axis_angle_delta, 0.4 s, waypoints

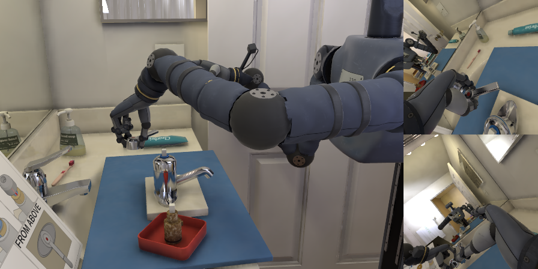R 494 -227 290, 62 78 -5, 75 -58 31, 96, tips 15 -12 123, 21 106 124, 4 106 125, -13 107 122, -28 104 102. L 637 -2 155, 0 0 -100, -89 46 0, 23, tips 15 -28 124, 24 -65 125, 6 -69 125, -10 -43 56, -22 -42 51. Base. Camera 493 870 453, -2 -95 -31, -100 3 -1

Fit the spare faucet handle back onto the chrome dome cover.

right position: 0.0 0.0 0.0
left position: -3.2 1.2 1.8; rotation: 0.00 0.00 -1.00 17.6; gripper: 0.8; thumb: 0.2 -2.2 -0.7; index: -0.2 1.1 -0.3; middle: 0.0 1.1 -0.4; ring: 0.0 0.0 0.0; little: 0.1 0.1 0.0
